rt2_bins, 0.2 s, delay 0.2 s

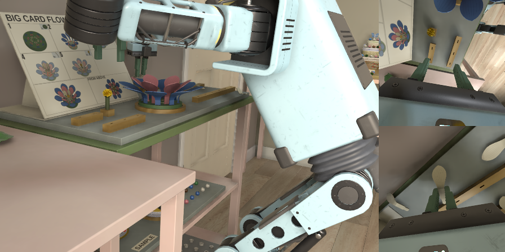R 682 -239 874, 10 -5 -99, -43 -90 0, 16. L 418 288 991, 0 0 -100, -100 -2 0, 59. Base. Camera -244 1119 1085, 44 -86 -25, -88 -47 5

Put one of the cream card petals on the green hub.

0 123 131 133 130 128 138 225 129 120 131 122 132 122 124 128 128 128
